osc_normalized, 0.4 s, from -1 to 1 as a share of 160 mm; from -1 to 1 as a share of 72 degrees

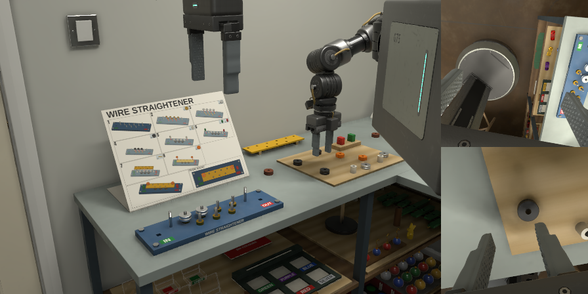R 176 -529 94, 0 0 -100, -79 -62 0, 46. L 457 107 442, 0 -1 -100, 50 -87 0, 110. Base. Camera 396 734 554, 8 -94 -33, -100 -7 -3

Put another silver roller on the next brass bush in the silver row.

[-0.546, -0.208, -0.005, 0.000, 0.000, 0.000, 0.17, 0.000, 0.000, 0.000, 0.000, 0.000, 0.000, -1.00, 0.000, 0.000, 0.000]
